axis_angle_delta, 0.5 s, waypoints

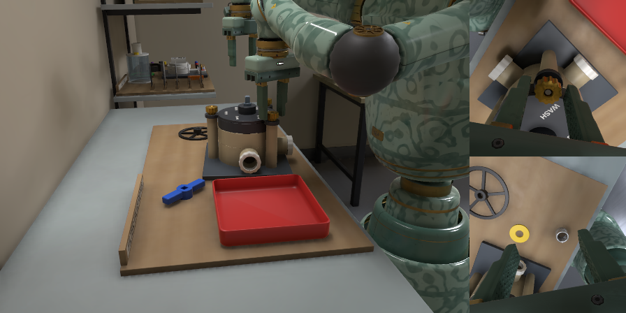R 462 -262 219, 0 0 -100, -82 -57 0, 65. L 446 75 154, -1 -1 -100, 90 43 -1, 38. Base. Camera 621 858 372, -11 -92 -37, -99 12 -2

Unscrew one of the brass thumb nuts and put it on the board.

right position: 0.0 0.0 0.0; rotation: 0.18 -0.70 -0.69 0.1
left position: 0.0 0.0 -0.1; rotation: -0.02 -0.01 -1.00 33.6
